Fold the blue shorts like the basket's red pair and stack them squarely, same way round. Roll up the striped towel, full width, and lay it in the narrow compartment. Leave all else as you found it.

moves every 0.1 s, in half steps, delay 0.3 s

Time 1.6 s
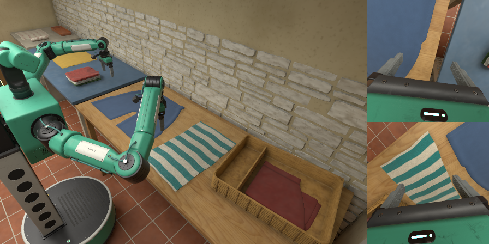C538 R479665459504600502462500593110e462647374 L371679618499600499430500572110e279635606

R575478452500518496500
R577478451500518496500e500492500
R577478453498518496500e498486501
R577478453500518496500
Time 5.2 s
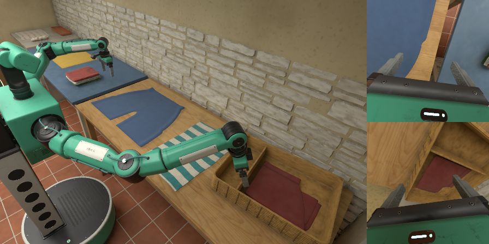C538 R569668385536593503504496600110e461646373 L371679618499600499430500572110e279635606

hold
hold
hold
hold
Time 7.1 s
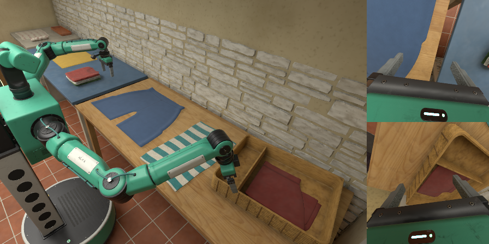C538 R555673384536593503499497600110e451652356 L371679618499600499430500572110e279635606

R405510542500498513500
R405510542500498513500
R407510541497498512500
R408510543499498512500
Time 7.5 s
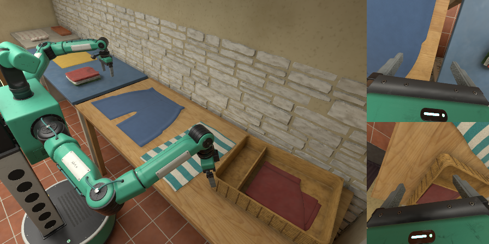C538 R536677392527596503498498600110e444655348 L371679618499600499430500572110e279635606

R407510546500498513500
R407510548500498513500
R409510547497498512500e496506497 Le503498501
R410510549497490512500e501508502
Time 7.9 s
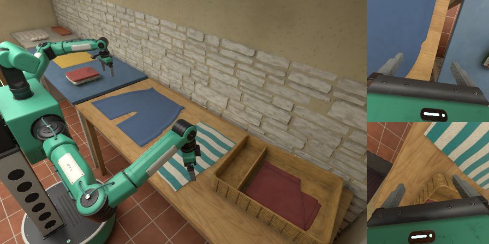C538 R516679401519598501497499600110e438655343 L371679618499600499430500572110e279635606

R411508550497482512500
R411510550496476515500
R411508550495472513500
R411510550495470513500
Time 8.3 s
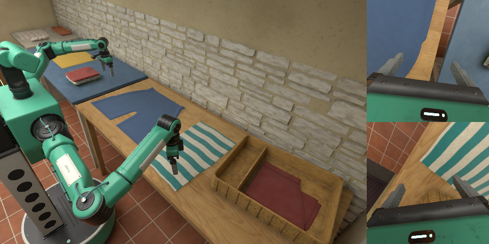C538 R498682411511599500494501600110e436656341 L371679618499600499430500572110e279635606

R411510550495470513500
R412510552495472513500
R413510554495472513500
R413510554496470515500
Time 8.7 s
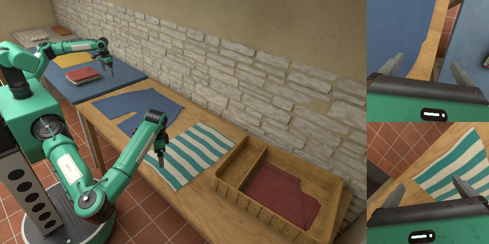C538 R479685421502600497475503597110e438656342 L371679618499600499430500572110e279635606

R414508553496470515500
R416508552495472513500
R414508553497472512500
R422508550497474512500e544486557
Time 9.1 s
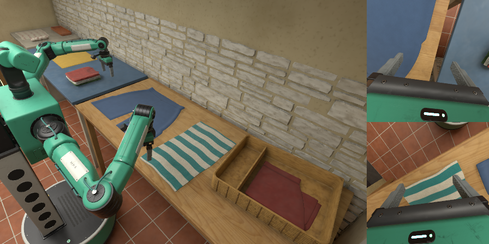C538 R461687432494600493455503589110e443654348 L371679618499600499430500572110e279635606

R433508545496476511500e542486558
R448506535497482508500e534490550
R461504525498488505500e526496541
R477500513500494504500e513494523
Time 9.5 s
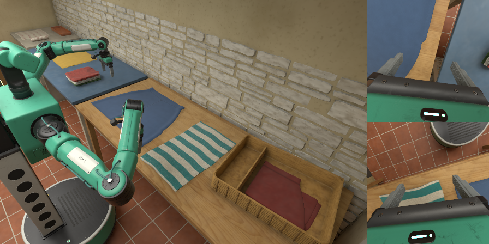C538 R444689443487598488438502579110e452653358 L371679618499600499430500572110e279635606

Re504496509
hold
hold
R500498500
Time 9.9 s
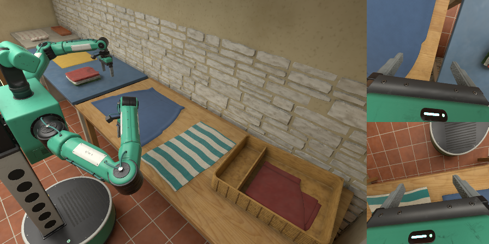C538 R436690448484597484431500572110e458651366 L371679618499600499430500572110e279635606

hold
R500498500
R502500499
hold
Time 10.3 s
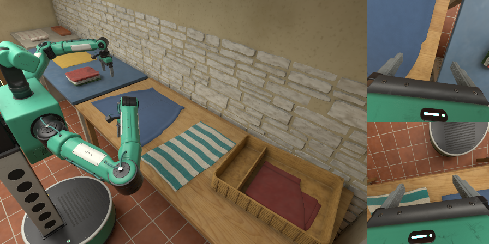C538 R436690448483597485431500572110e457651366 L371679618499600499430500572110e279635606

hold
R497498499
hold
B502503500
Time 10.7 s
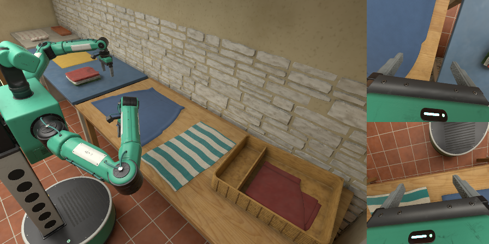C538 R436691449483597485431499572110e457651366 L371679618499600499430500572110e279635606

B508512500
B516525500
B524537500
B529546500
B532549500
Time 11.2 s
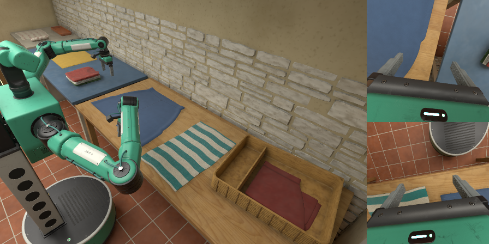C538 R436691451483597485431499572110e457651368 L371678620499600500430499572110e279635608

B531548500
B528543500
B522534500
B514521500
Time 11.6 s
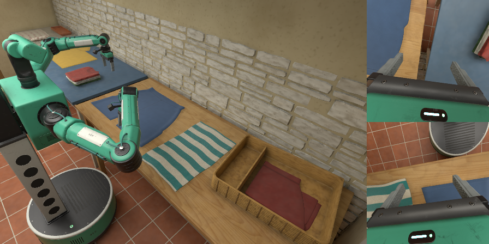C538 R431690475483597484431500572110e453651389 L366679644499600499430500572110e274635629

hold
hold
hold
hold
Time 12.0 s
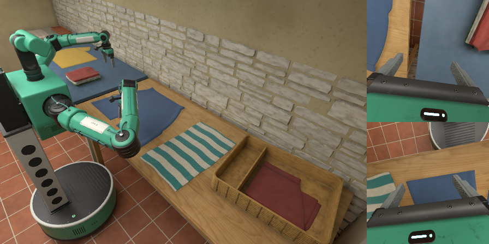C538 R428690490484597484431500572110e450651406 L363680659499600499430500572110e271635646

hold
hold
hold
hold
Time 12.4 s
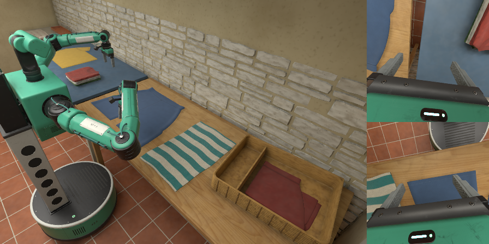C538 R428690488483597485431499572110e450651406 L363679658499600500430500572110e271635646

R490498511 L508500494502500499500
R479500530502500499494 L523502492503502496495
R467500548503500496500 L538506487504504494500
R457500560503500496496 L547506483506504493496
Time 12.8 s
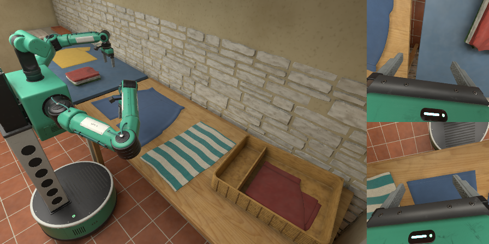C538 R428690489483597485431499572110e450651406 L363679658499600500430500572110e271635646

R447500571505500496500 L554508479507504492500
R444502579505500496495e539480608 L561510478508504489495
R441504582505500496500e534478616 L562512478508504489500
R441504581505500496495e527484620 L563514479508504489496
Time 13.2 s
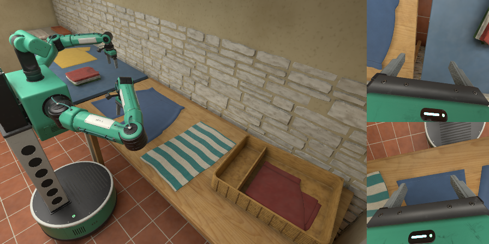C538 R421691500485598486431500572100e455649417 L372680655503600503432500573101e276635646

R440504579505500496500e519486621 L561514480508506489500
R438504580505500496495e513484622 L561516480508506489496
R437506578505500496500 L561516480508506489500
R438508575505500497496 L562518482508504489495e546504494
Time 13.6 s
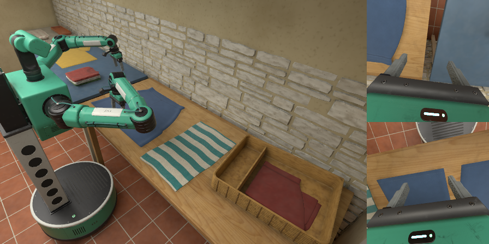C538 R409692517489599489431500572090e462645440 L385684651510599509434500575092e285636646

R438508575507500497500 L562518482508504489500e545502492
R437508573506500495496 L560518483508504489496
R436510572505500496500 L559520484508506489500
R434510572504500498496 L558520486508506489496
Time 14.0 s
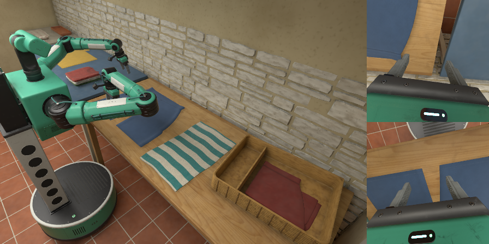C538 R396694533492599492431500572081e463642467 L399688648518597514437500578083e294637645

R436512572504500498500e465498600 L558522486508504489500
R435516570504500498497e458500599 L559522486507504490496
R435518570505500497500e454504594 L559526486507504490500
R435522568504500498496e453508588 L558526488507504490496
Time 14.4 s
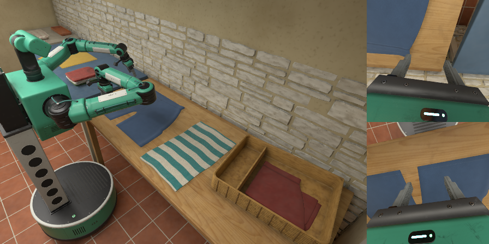C538 R383696549495600494431501572073e458641490 L412692645525595519440500580075e303638644

R435524570504500498500 L558530488507504490500
R435526570504500498496 L559530490507506490496
R436528567505500496500 L558532491507506490500
R436528567 L555532490505504491497
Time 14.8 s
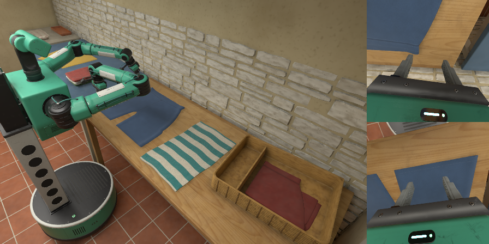C538 R369700564497600496431501572066e448641511 L424698643532592522443500582067e313641641

R439528564504500498500 L551532492505504491500e540520481
R448526555504500498496 L546528494505504491500
R460520541 L537522494506502493500
R471512529504500498500 L524516495
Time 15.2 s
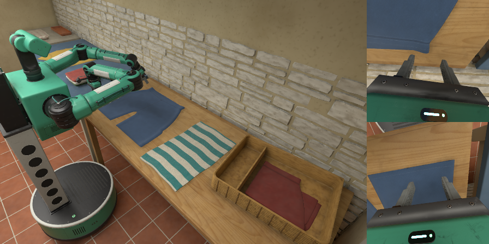C538 R356707579499600498431501572062e435644528 L436706641538589525446500584060e322647638

R484506514 L514506496503502496500
L505500497501502497497
hold
L498498496
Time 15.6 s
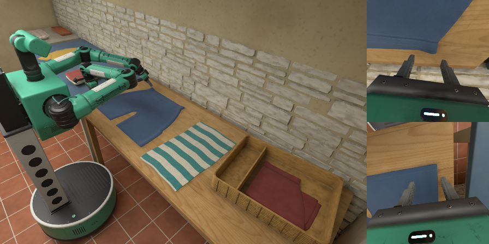C538 R348711587501600499431501572058e426646537 L443711641542587527447500585060e328650635

hold
hold
hold
hold
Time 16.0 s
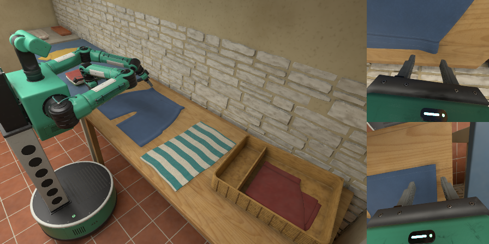C538 R348711587500600500431500572058e425646538 L444711640543586526447500585057e328650635

hold
R500498496 L498496496
L498494496
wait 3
R501504497 L502504499
